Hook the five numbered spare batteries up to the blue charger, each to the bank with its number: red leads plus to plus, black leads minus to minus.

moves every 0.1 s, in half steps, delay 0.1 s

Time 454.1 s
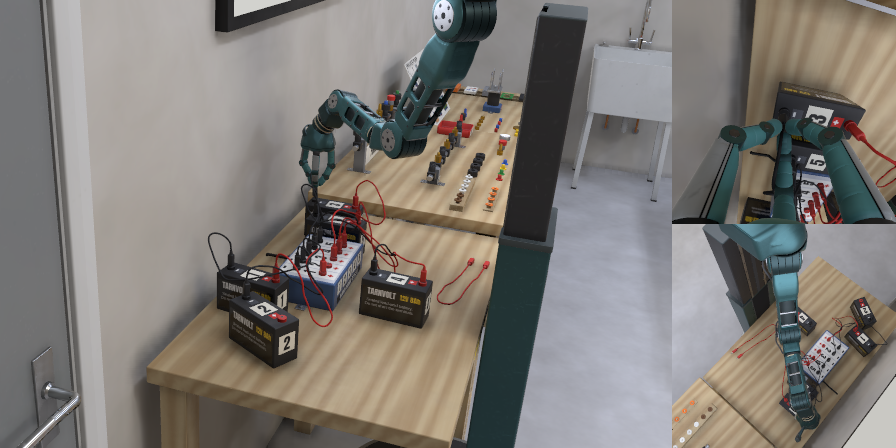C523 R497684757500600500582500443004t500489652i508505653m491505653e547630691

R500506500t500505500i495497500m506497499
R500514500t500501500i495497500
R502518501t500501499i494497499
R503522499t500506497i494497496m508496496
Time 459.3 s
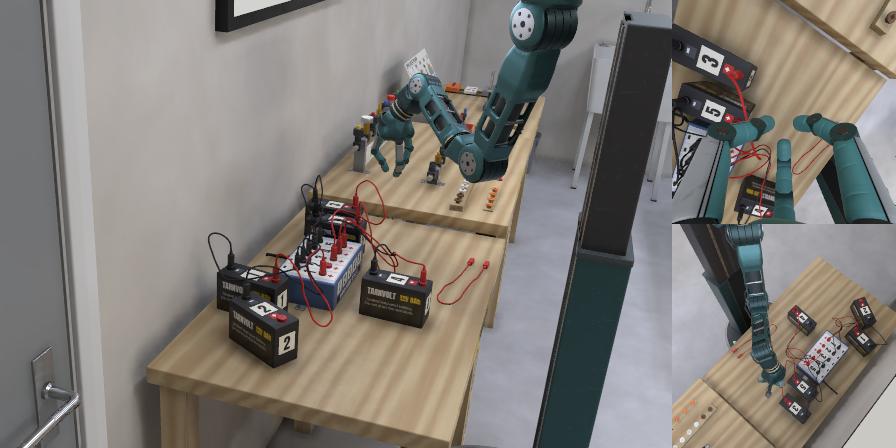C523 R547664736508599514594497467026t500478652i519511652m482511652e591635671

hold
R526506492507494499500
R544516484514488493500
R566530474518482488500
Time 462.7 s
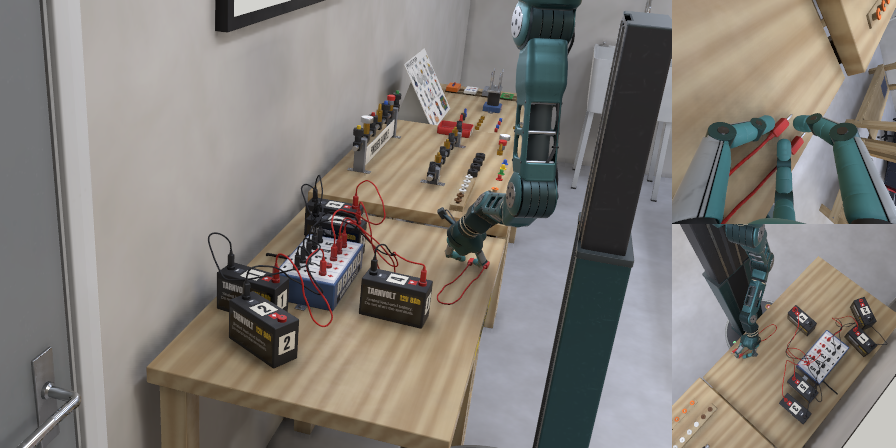C523 R602716718529574561594467496026t500478652i519511652m482511652e607636624

hold
R500510496
Rm499501501
Rt500497502
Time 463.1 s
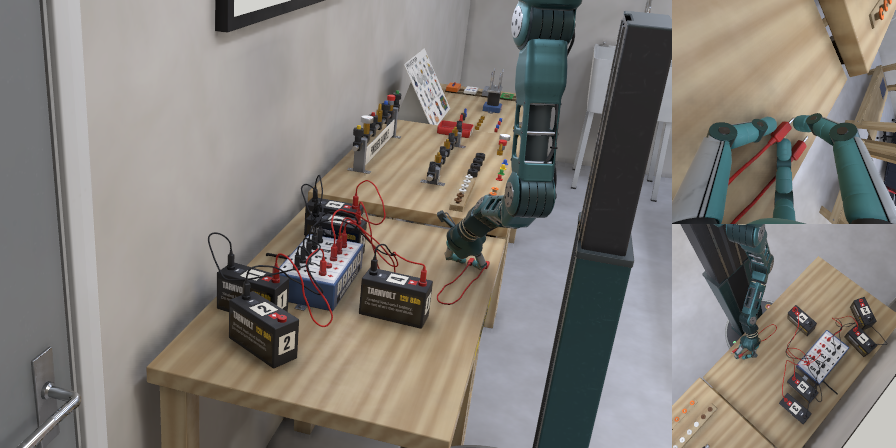C523 R602717719529573562594466496024t500481651i519511652m483510652e607637625

R502508496t500496502m498501501
Rt500500502i497498500m502499501
Rt500502501i496498500m503498500
Rt500503501
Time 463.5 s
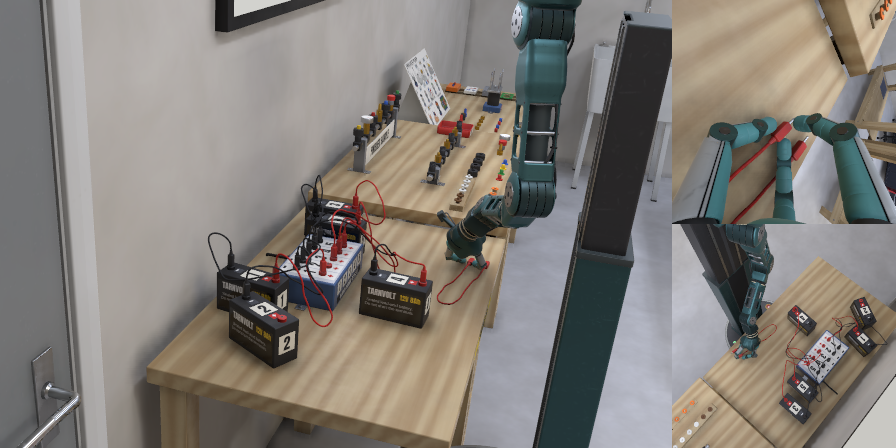C523 R602717719529573562594467496022t500482652i518510652m484509652e607637625

Rt500503501i496498500m504498500
Rt500498501i496498500m499500500
Ri496498500
Ri496498500m499501500
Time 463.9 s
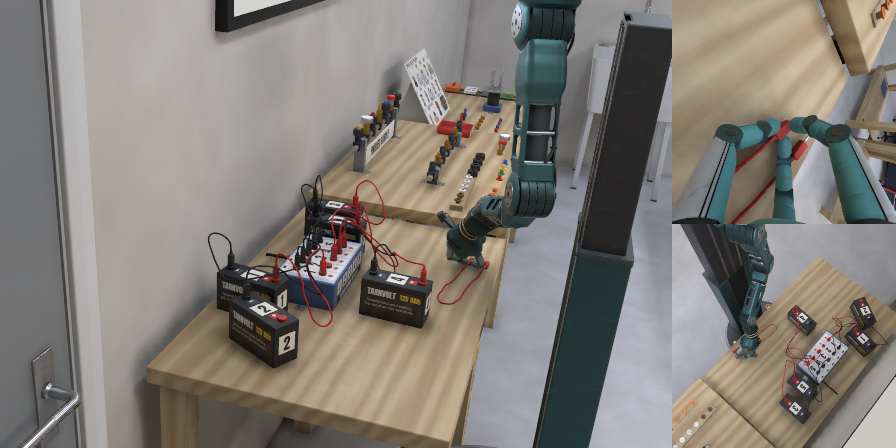C523 R602718718529574561594467496014t500485652i513508652m486508652e607637625

Ri496498500
Ri496498500
Ri496498500
Ri496497500
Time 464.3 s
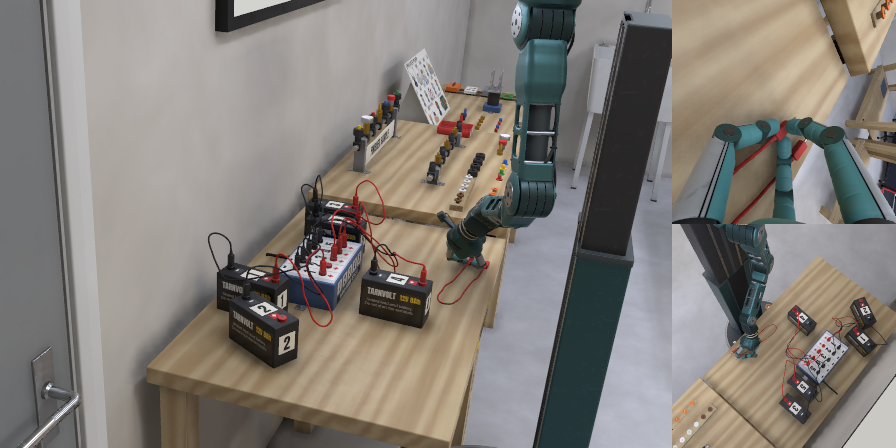C523 R602718718529574561594467496011t500485651i509505653m486508652e607637625

Rt500498501i499500500
Rt500503499i493496496m506497498
Ri493496495m506496497
R501504498
R501496498t500503499
R499488497
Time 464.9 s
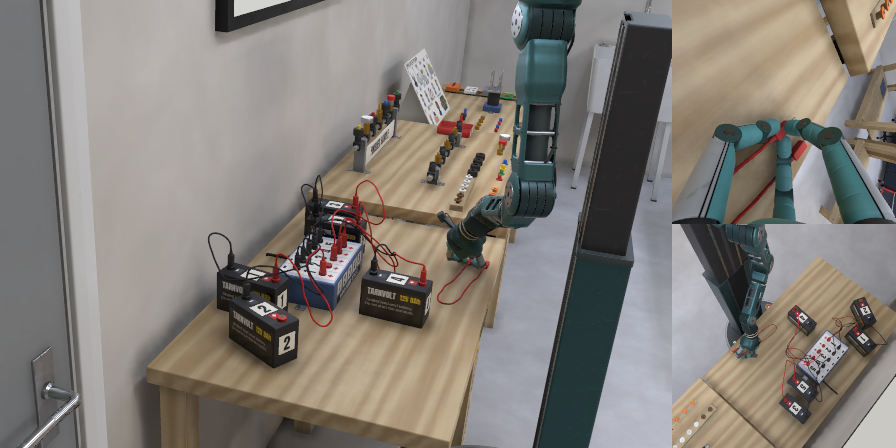C523 R602718718529573561594466496009t500485651i508504652m486508652e607637625

R499476497t500504498m506497497
R501470498t500506497i498499499m508495496
R501474498t500507497i498499499m509494495
R500484500t500507497i497498499m510493495
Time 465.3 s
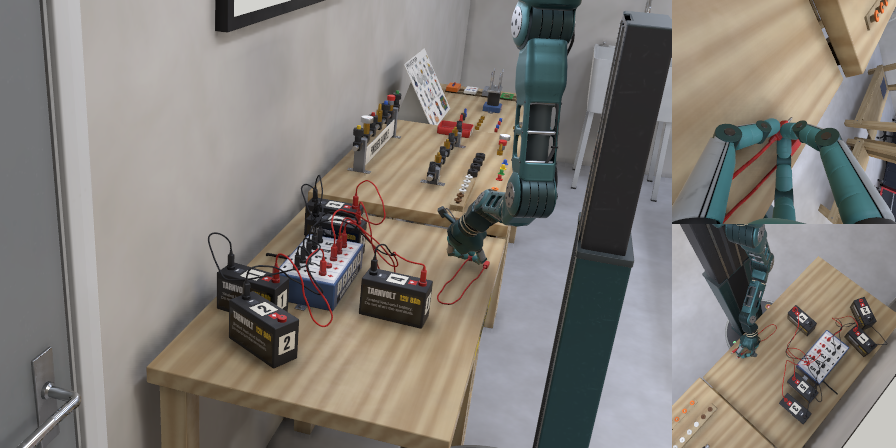C523 R602713718529574561594466496006t500486651i504502649m487508651e607636623

Rt500508497m510493495
Rm509493494
Rt500508496m509493494
R500498500m509492494
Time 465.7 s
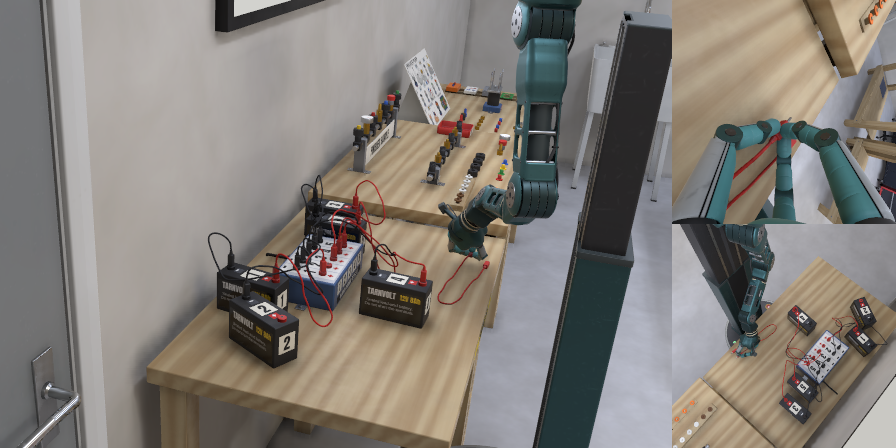C523 R602712718529574561594466496005t500486652i503502650m487507652e607636622

Rm509492494
Rm509492494
Rm509491494
Ri498499499m509491494
R495484498497492497500t499508496m509491494
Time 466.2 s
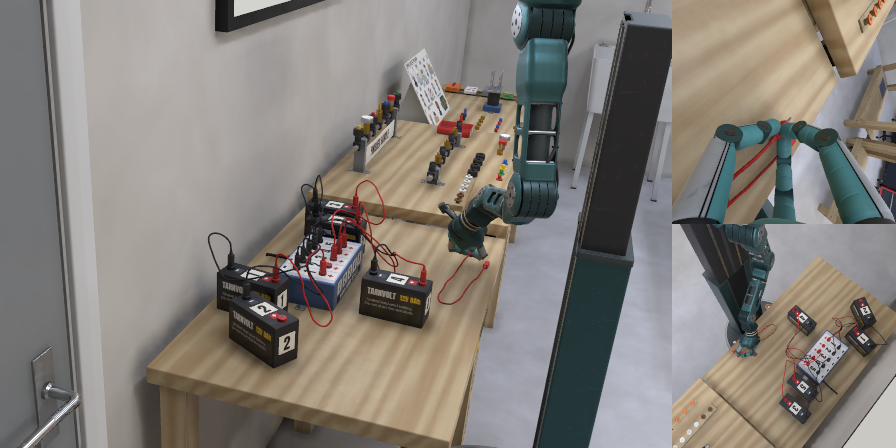C523 R602711718529574561594466496005t500486651i503502650m487507651e608636622

R484460493492478492500t499508496m509491494
R470432485490466489500t499508496m509490494
R460414476486460487500t499509495m509490493
R449408467482458490500t499510494i497498498m511489492
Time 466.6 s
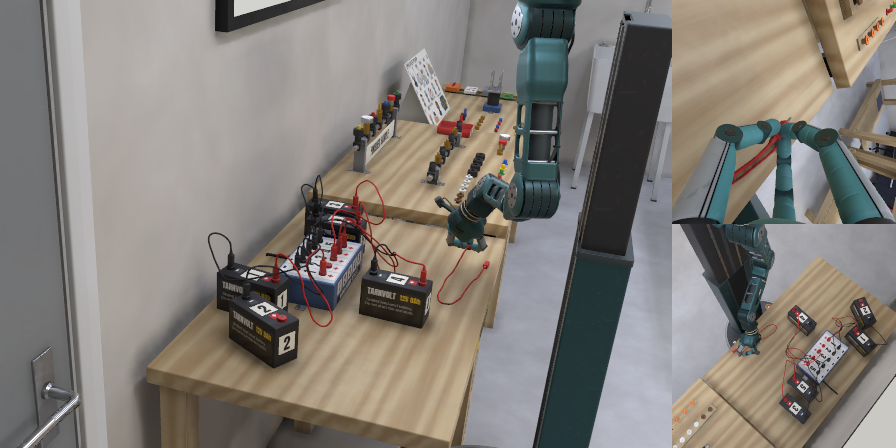C523 R599704717524575561592462511005t500486651i503502650m487507651e608635620

R441410461484458493500t499511494i495497497m512488491
R431420459484460497500t499512494m513487491
R423428457487458499500t499512494m513487490
R414436456491454500500t499512493m513487490
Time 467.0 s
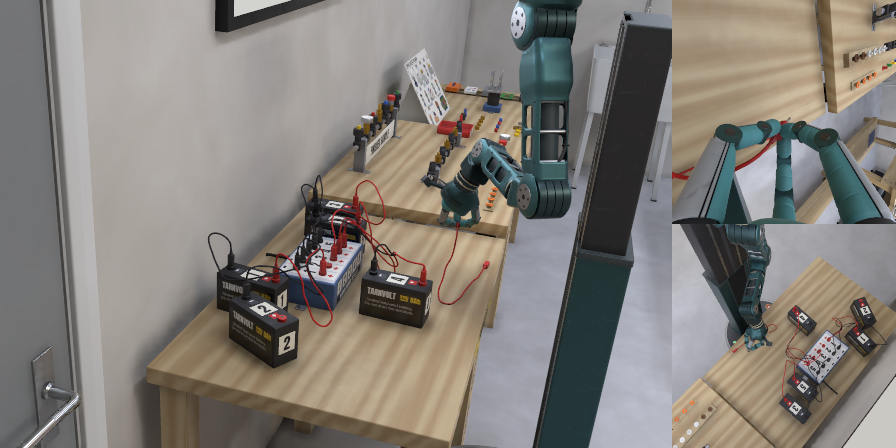C523 R587686709511581558582460541004t500487651i503502650m487507651e613635619

R412444453495450502500t499512494i496497498m513487490
R409452449497444501500t499512494m513486490
R408458445502438501500t499512494i496498498m513486490
R412464446507434499500t499512493i497498498m513486490
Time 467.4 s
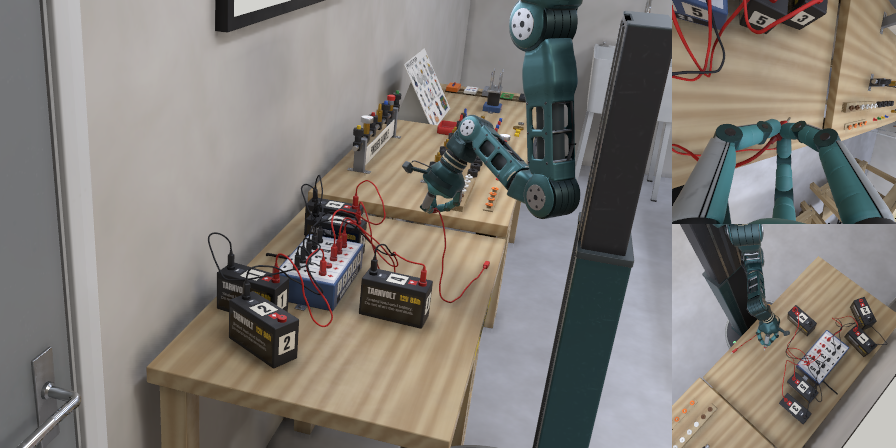C523 R569674699491583555563462568004t500487651i503502650m488507651e619636625

R419470450514432497500t499513493m513486490
R429476454519434495500t499513493i497498499m513486490
R439482456523436493500t499512494i498498499m513486490
R447488462527438492500t499512494m513486490
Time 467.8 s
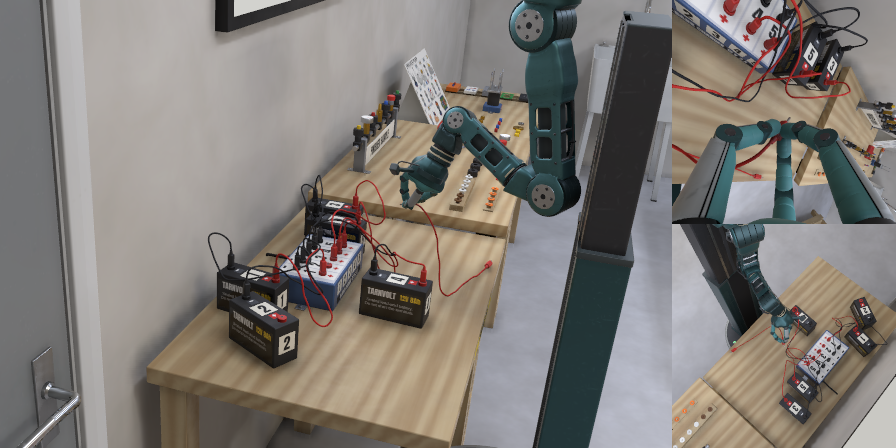C523 R551667688468579553525453585004t500487651i503502650m488507651e622637633

R453492467530440491500t499512494m513485490
R462494472533442490500t499513493i498499499m513485489
R467496477534442487500t499513493m513485489
R473500482537444486500t499513493m513485489
